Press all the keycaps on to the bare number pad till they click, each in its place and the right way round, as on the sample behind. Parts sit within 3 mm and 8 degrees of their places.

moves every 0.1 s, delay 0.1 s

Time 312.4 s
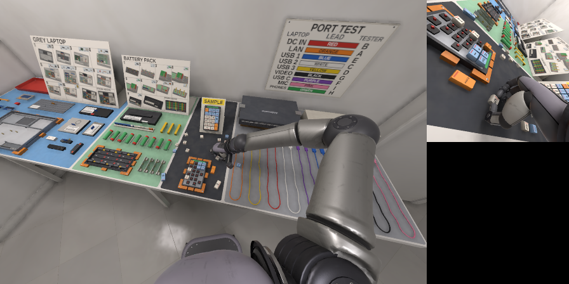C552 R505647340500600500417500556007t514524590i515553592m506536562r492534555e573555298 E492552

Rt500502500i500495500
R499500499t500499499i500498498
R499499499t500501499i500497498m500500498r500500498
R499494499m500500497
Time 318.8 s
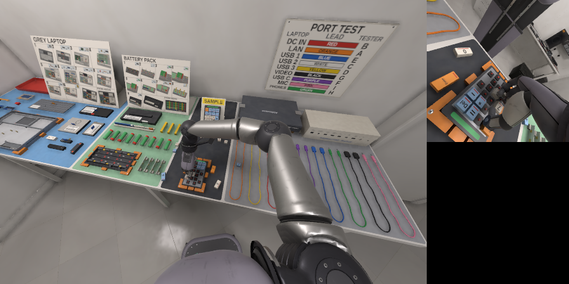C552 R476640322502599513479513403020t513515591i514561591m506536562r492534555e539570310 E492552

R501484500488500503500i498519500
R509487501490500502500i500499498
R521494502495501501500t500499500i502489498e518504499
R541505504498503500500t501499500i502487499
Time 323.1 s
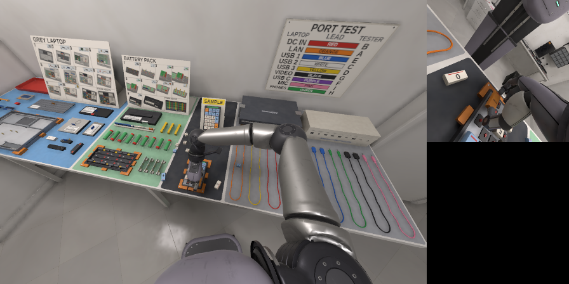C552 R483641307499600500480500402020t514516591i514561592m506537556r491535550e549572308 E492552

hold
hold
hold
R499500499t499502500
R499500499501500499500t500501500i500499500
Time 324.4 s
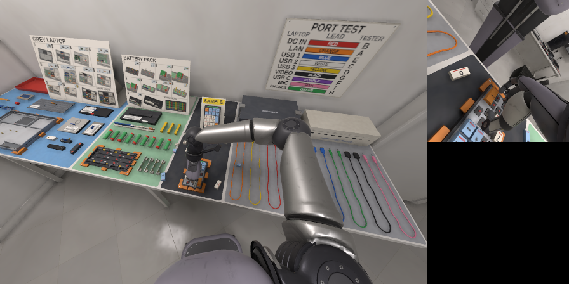C552 R483638311503599515480515403028t513511591i513567592m506536558r491534552e549566308 E492552

hold
Rt500504500i500496500m500500501
R501499500t501506500i501495500
R502499501i501495500
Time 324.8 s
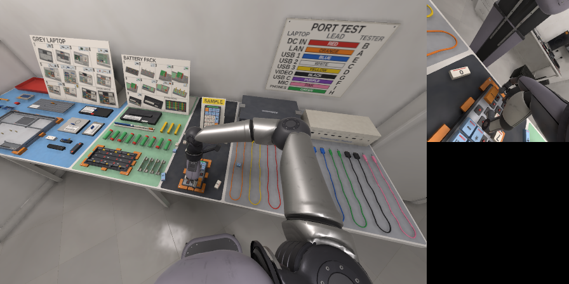C552 R483638311503599515480515403025t513513591i513565592m506537562r491534555e549566308 E492552

R502499502i501495500
R502499502i501495500
R502499502
R502499502t500502500i500498500
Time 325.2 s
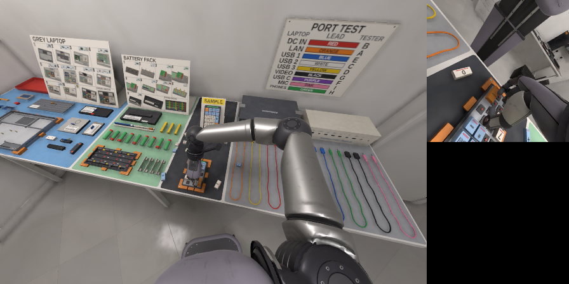C552 R483638312503599515480515403018t514517591i514559592m506537562r491534555e550566308 E492552

R501500501
R500502500t500502499i500497499
R500503499t500502500i500500499
R500504499t500501499i500498499
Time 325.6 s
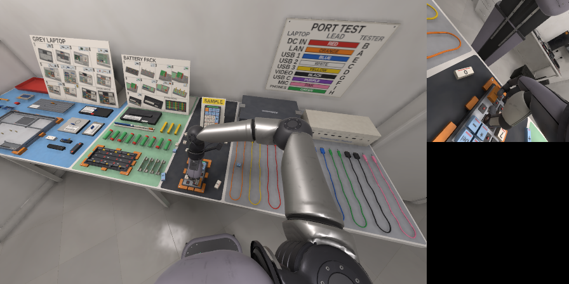C552 R484638312503599515480515403014t514520591i514556591m506537562r491534555e550566308 E492552

R500505499t500501500i500502500
R499505500
R499506500
R499507499
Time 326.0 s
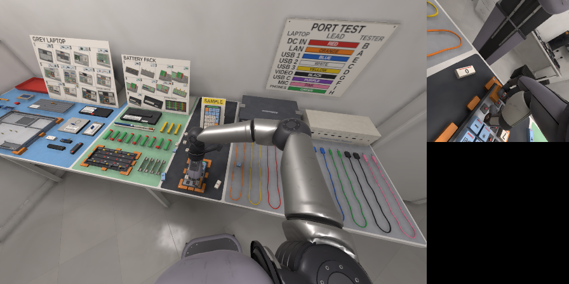C552 R484640313503599515480515403013t514521590i515557590m506537562r491534555e550567308 E492552

R500509499i499501502
R500511500i499501502
Ri499503504
R500509502501500499500i499504505
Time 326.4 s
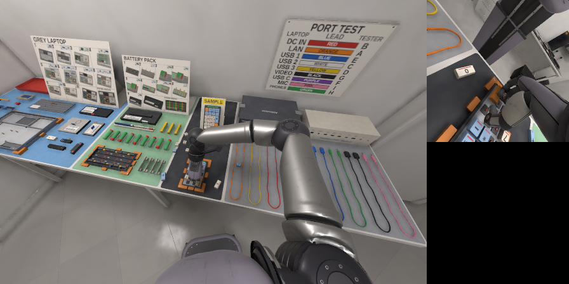C552 R484641313502599515480515403012t514521591i515554588m506537562r491534555e549568309 E492552

Ri498506506
hold
Ri498507506
R500507502i498508507
R500500502499500500500i498509507
R500491502497500500500i497510507
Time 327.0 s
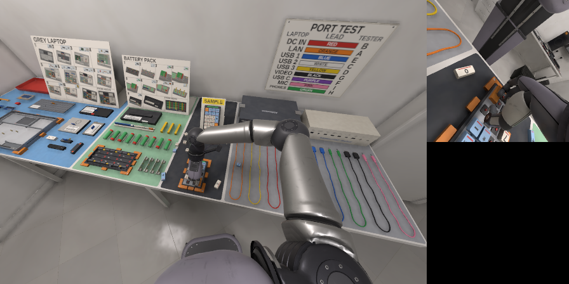C552 R484641313503599514480515403012t514521591i515554589m506537562r491534555e549568309 E492552

R500485502491500502500i498510506e503504500
R500482501487499503500i498508503
R503487500489496502500i500498498
R506494498495489501500i501494496
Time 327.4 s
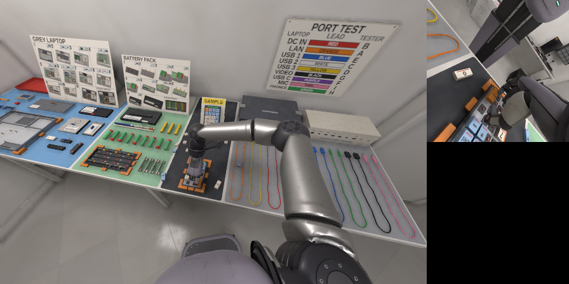C552 R484637312501600505480505402017t514521591i513565596m506537562r491534555e550569308 E492552

R511498495499479500500
R516499493500469500500i501497498
R521499491500460499500
R524499490500454499500e494497501
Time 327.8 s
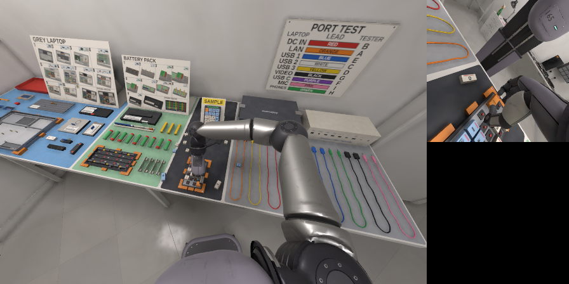C552 R488636311500600500503500400014t514521591i514559592m506537562r491534555e549569308 E492552

R525500490500451499500
R525501490500451500500
R524507491500455500500
R521514492500461500500
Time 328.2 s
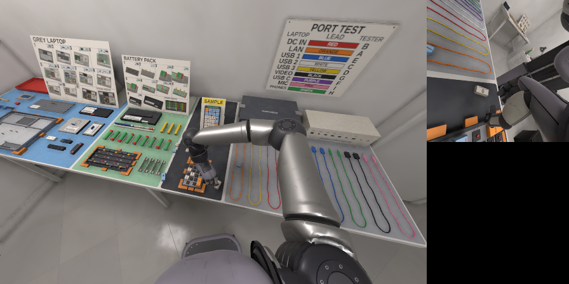C552 R496636308500600500553500415014t514521591i514559592m506537562r491534555e547567309 E492552

R515517494500471499500e501503500
R509517496500481499500e499508501
R504515497
R501512498
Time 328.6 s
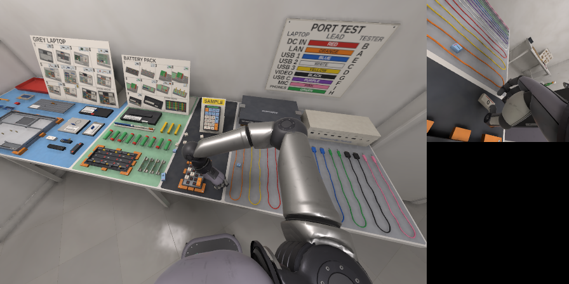C552 R503641306500600500586500449014t514521591i514559592m506537562r491534555e547567309 E492552

R500508499501499500500
hold
hold
hold
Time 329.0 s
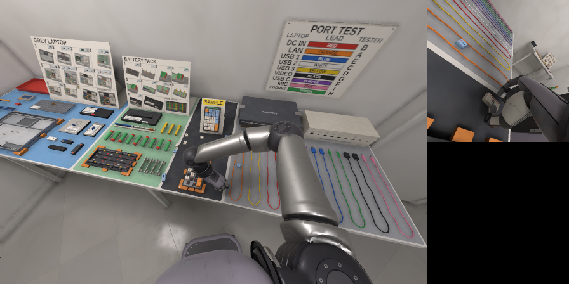C552 R504646305500600500588500452014t514521591i514559592m506537562r491534555e547570309 E492552

R499502500499501500500t500502500i500496500
R499505500t500503500i500495500
R499506500i500495500
Rt501503500i501495500
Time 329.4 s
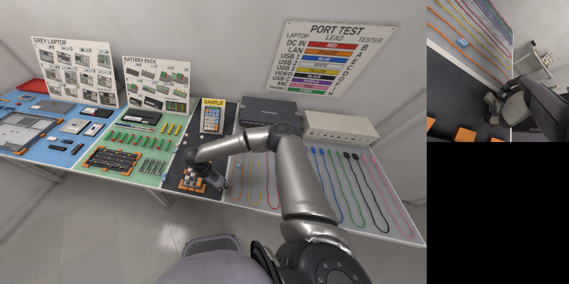C552 R504647306500600499587500451010t514523591i514555592m506537562r491534555e546570309 E492552

R499501499i501495500
Rt500503500i501495500
Rt500501500i500499500
R500499499t500501499i500498499
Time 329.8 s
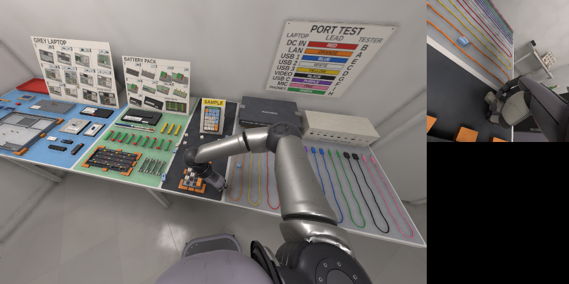C552 R504648306500600500587500451006t515525591i515551592m506537562r491534555e546571309 E492552

R500494500t500502498i500497498m500500497r501500498
R499486500t500503498i501495498
R495476500500504500500r500500498
R490471499500511500500m500500497r500500498
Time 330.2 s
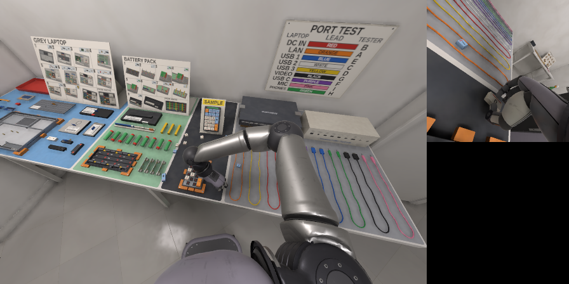C552 R504645306500600500587500451006t515525590i515551592m506537559r492534553e546570309 E492552

R480476500500522500500r500500498e497494500
R471485501500532500500m500500497r500500498e492504501
R463493502500541500500e487510502
R458496502500547500500e488509501
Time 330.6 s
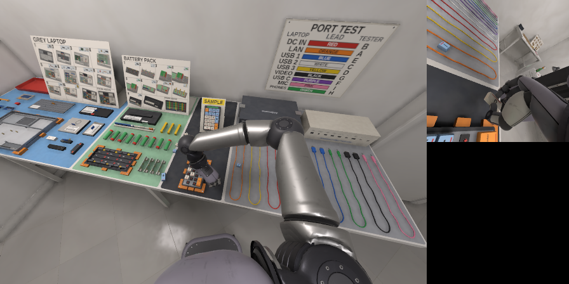C552 R496636306500600500569500427006t515525591i515550592m506537556r492534551e545567309 E492552

R456499501500550500500t500503499r500501499e488509501
R456500501500550500500e493508500
R459500501500546500500e495508500
R464500501500540500500e497507500
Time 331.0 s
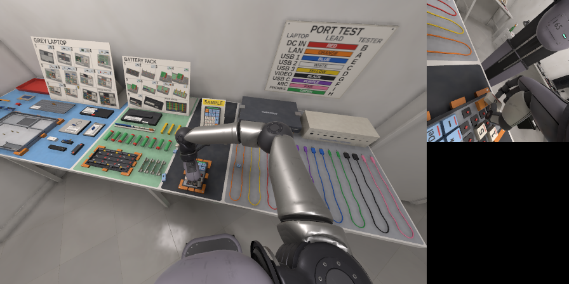C552 R480637307500600500514500401006t515525591i516550592m506537556r492535550e541571309 E492552

R474504500500530501500
R483508500500520501500
R492508500
hold
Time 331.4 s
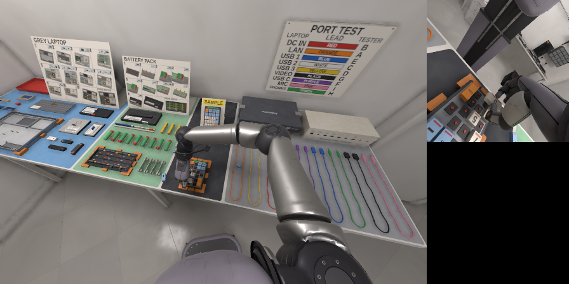C552 R472638307500600499479499402006t515525591i516550592m506537556r492535550e540573309 E492552

R499501499
hold
hold
R500503499
R500506498501499500500
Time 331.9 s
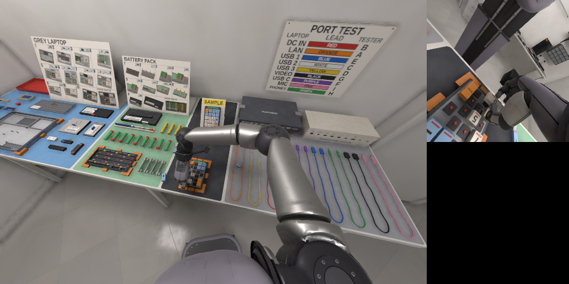C552 R471639307500600499478499402006t515525591i516550592m506537556r492535550e540573309 E492552

R500507498
R499506498
R499504499
R499503499
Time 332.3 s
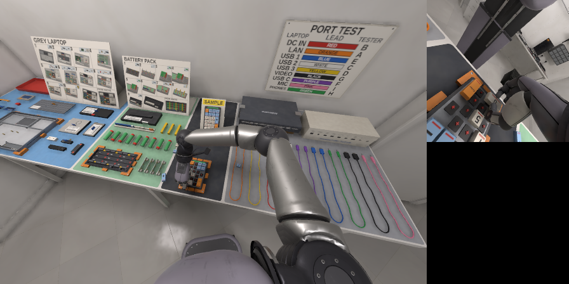C552 R471642307500600500479500402006t515525591i516550592m506537556r492535550e539574309 E492552

R500502499
hold
hold
R500499499i500497498
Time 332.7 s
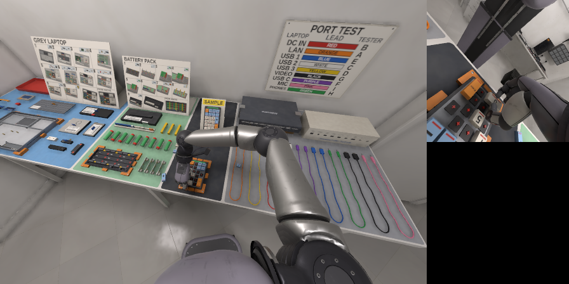C552 R471642307500600500479500402006t515525591i516550592m506537556r492535550e539575309 E492552

R500498499501500499500t500501500i500499500
R499495499504500499500t500499500i500501500
R499492499508500498500t500497500i500502500
R498492506511499498500t500496500i500504500
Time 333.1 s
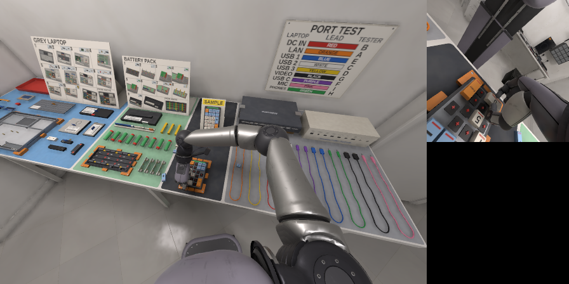C552 R471641307501600503479503402007t514524591i515551592m506537556r492535550e539574309 E492552

R497494512512500497500t499495500i499507499m500500501r500500501
R497497511t500499500m500500504r500499503
R498498506504500499500m500500505r500499504
Rm500500505r500499504
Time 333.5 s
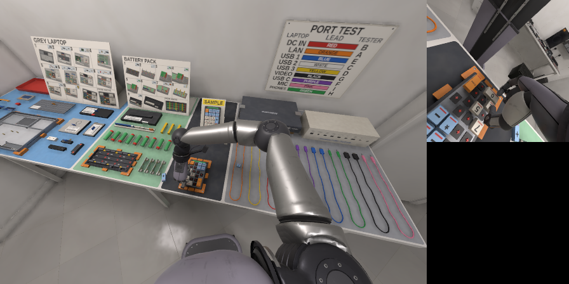C552 R471640311504599515479515403014t514520591i514557591m506537558r492534552e538569309 E492552

hold
hold
R502501501
R504502504
R504503504
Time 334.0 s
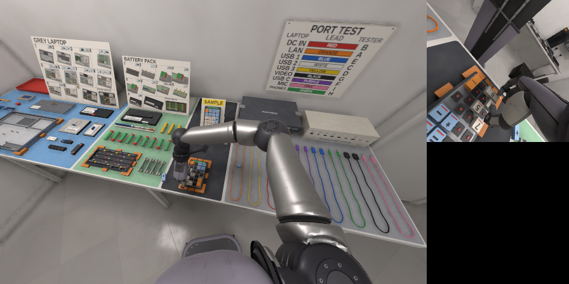C552 R471640311503599516480516403014t514521591i514558591m506537562r492534555e538569309 E492552

R502504502
R500505500
R500505499
R500506499
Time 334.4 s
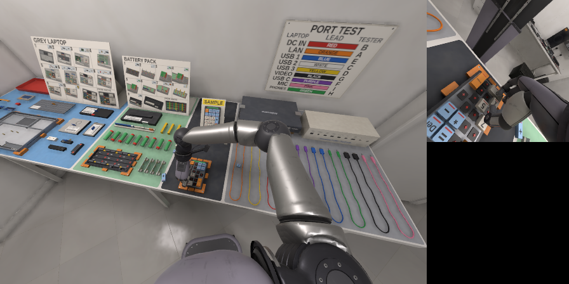C552 R472641312503599515479516403014t514521591i514558591m506537562r492534555e538570309 E492552

R500507499
R500510500
R500511501i499502503
hold
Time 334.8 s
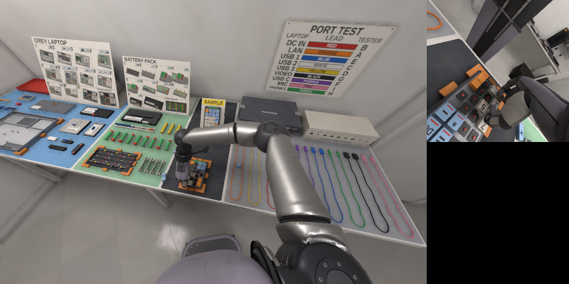C552 R472642312503599515479515403012t514521591i515556588m506537562r492534555e538570310 E492552

R501509502i499504506
R501509502i499505506
Ri498507507
Ri498508507
R501508503501500500500t500499500i498510508
R501500503499500500500
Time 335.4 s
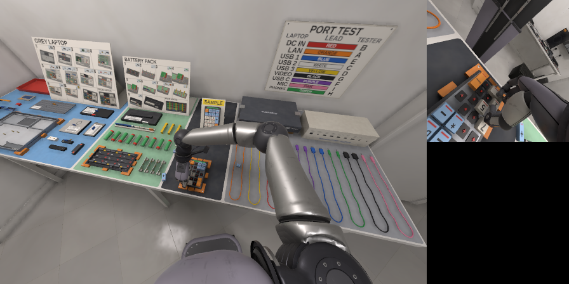C552 R471643312503599514479515403011t514521591i515554588m506537562r492534555e538571310 E492552

R501492503497500501500i497511508e504501500
R501486502491500502500i498511506e504505500
R501484501487500503500i498509503
R507487503490500502500i500499498
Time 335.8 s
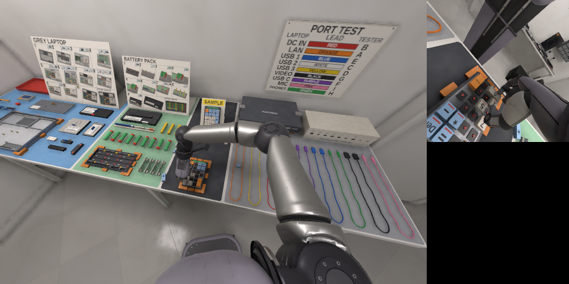C552 R472639312501600507479507402017t514520591i513565596m506537562r492534555e539571309 E492552

R517493506495501501500i501494496
R533497510499502500500i502493496
R549499514500503500500i501496497
R563499519500504500500e550498491
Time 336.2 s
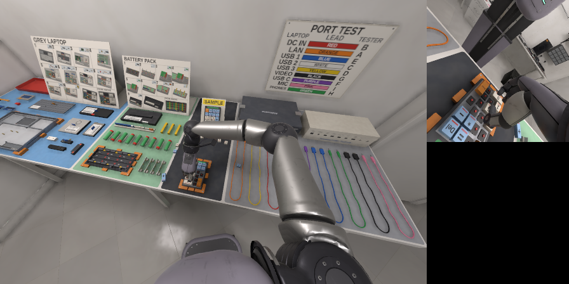C552 R480637315500600500478500403015t514520591i514559592m506537562r492534555e544571309 E492552

R571500521500505500500
R575500522500505499500
R575501522500505499500
R569507520500505499500
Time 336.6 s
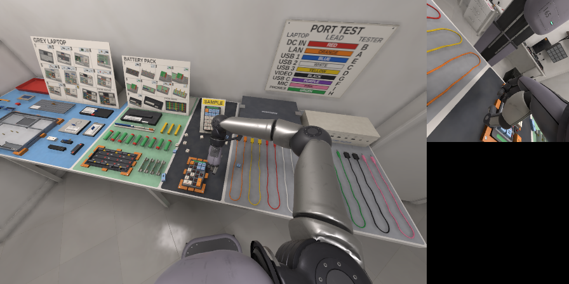C552 R506637323499600500472500404015t514520591i514558591m506537562r492534555e562570305 E492552

R560514517500504500500e527508486
R543518512500503500500
R527518508500502499500
R513515504
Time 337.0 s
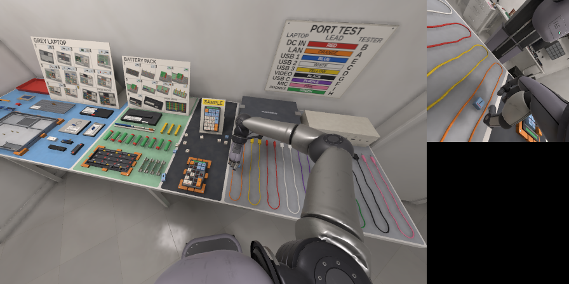C552 R526642329499600500467500406015t514520591i514558591m506537562r492534555e573572299 E492552

R504512501
R500507500
hold
hold
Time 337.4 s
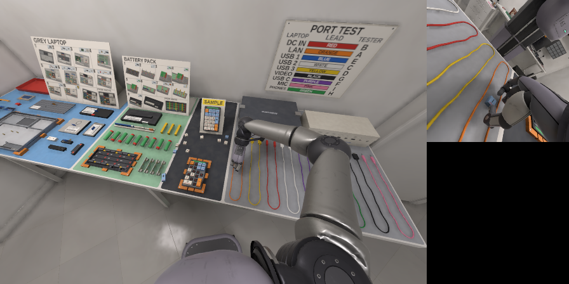C552 R528646330500600500466500406015t514520591i514558591m506537562r492534555e574574299 E492552

hold
R500502500500501500500t500503499i500495500
R501505500500502500500
R501505500t500503500i501495500
R501503500t500503500i501495500
Ri501495500
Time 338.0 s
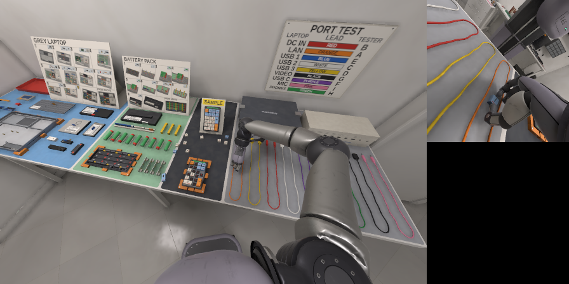C552 R529648330500600500465500406009t514523590i515554591m506537562r492534555e573574299 E492552

Rt500503500i500495500
R499500499t500499500i500499500
R499499499t500502499i500498498m500500499r500500499
R499494499500499500500m500500497r500500498
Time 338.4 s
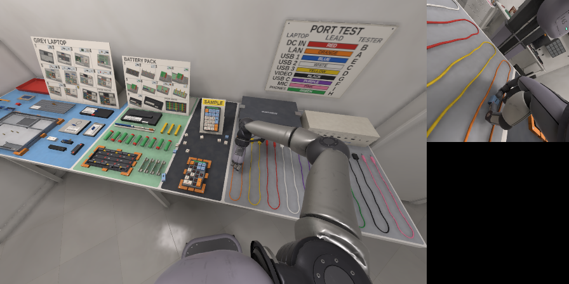C552 R529648330500600500465500406007t514524591i515550592m506537562r492534555e573574299 E492552

R499486499t500504499i500497499
R496476499500504500500m500500497r500500498
R492471499500512500500i501496499m500500497r500500498
R484475498500525500500r500500498
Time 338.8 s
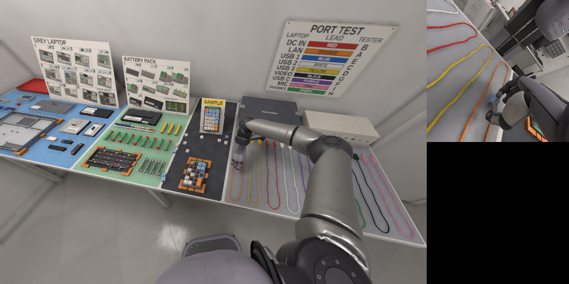C552 R528644330500600500464500407006t514525591i515551592m506537559r492534553e574572298 E492552

R478484497500537500500r500500498
R471492497500548500500e521497484
R468496497500555500500e523499482
R465498497500559501500m500500499r500501499e523498482
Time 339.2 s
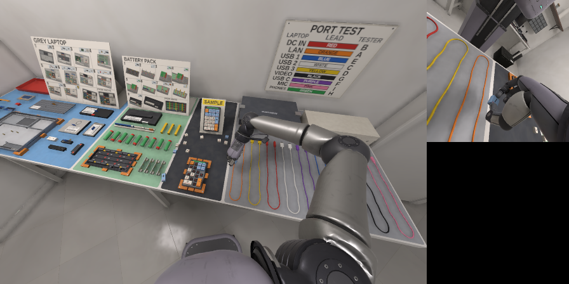C552 R521637329501600500430501429006t514525591i515550592m506537557r492534551e580569295 E492552

R465498496500559501500
R469499496500552501500
R473499497501543501500e499474499
R477499498501538501500e488465506
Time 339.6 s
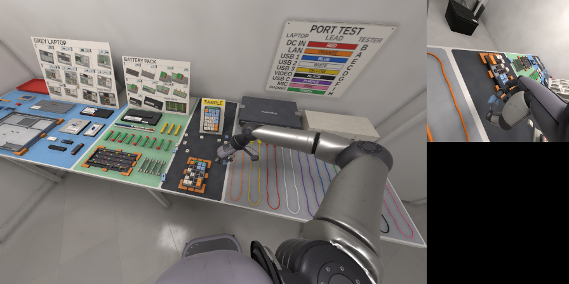C552 R510637329501600500400501492006t514525591i516550592m506537556r492535550e586567290 E492552

R480499498501533501500
R483499497500528501500
R485499496499524501500e478471509
R486499496499523501500
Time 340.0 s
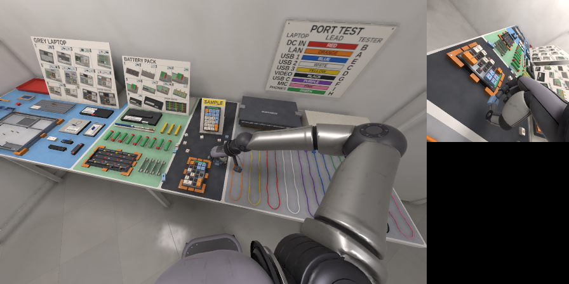C552 R503637328501600501405501531006t514525591i516550592m506537556r492535550e580554292 E492552

R486499498500523501500
R484499499500528500500
R478499499500539500500
R471499499501550500500t501504498i500496498
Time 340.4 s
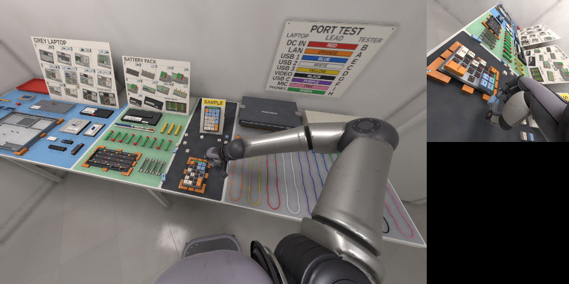C552 R497637327500600499420501560006t514525591i516550592m506537556r492535550e578555295 E492552

R465498498502557500500
R465498498502558501500
R468499497501553501500
R473501496501545500500
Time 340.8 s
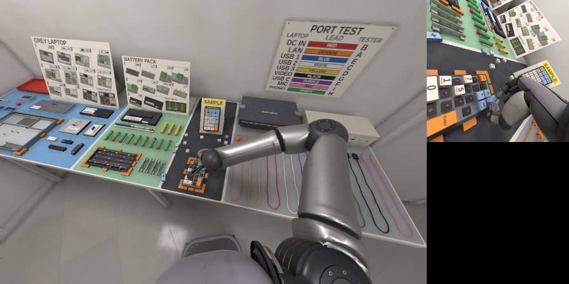C552 R487637327500600500474500597006t515525591i515550592m506537556r492535550e563563304 E492552

R481505496500532500500
R488508497500520500500
R495506499500510500500
R498503499
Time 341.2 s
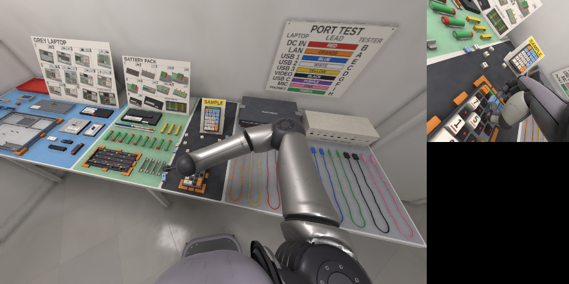C552 R479638326499600500519500598006t515525590i515550592m506537556r492535550e546567309 E492552

hold
hold
R499503500501497499500
R499505500501495499500
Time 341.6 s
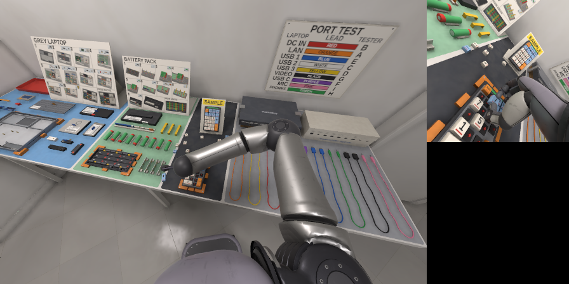C552 R479639326499600500522500597006t515525591i515550592m506537556r492535550e544568309 E492552

R499507500
R500506500500498500500e502506500
R500505500
R499504500
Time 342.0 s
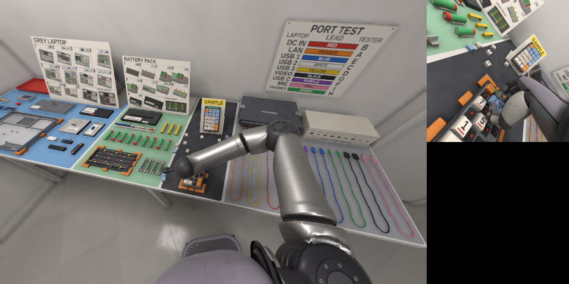C552 R478641326500600501518499598006t515525591i515550592m506537556r492535550e544568309 E492552

R499502499
hold
hold
hold
hold
